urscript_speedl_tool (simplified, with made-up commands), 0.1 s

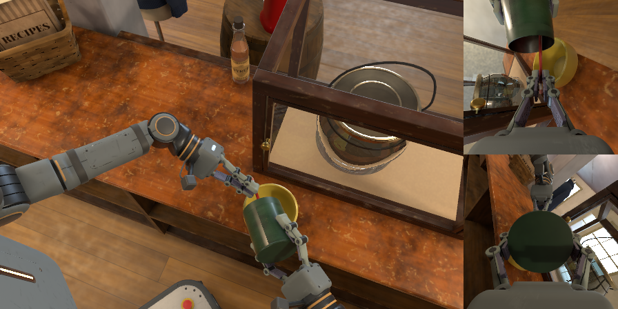R 39 731 189, -52 5 85, 52 -77 37, 82. L 0 765 301, 79 45 -41, -57 78 -25, 6. Camera 878, -5 89 45, 100 5 0

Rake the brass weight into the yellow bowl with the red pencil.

right: speedl(in_tool([0.004, 0.000, 0.015, 0.14, -0.11, 0.03]), a=5)
right: rq_move(80)
left: speedl(in_tool([-0.036, 0.024, -0.012, 0.15, 0.13, -0.11]), a=5)
left: rq_move(240)
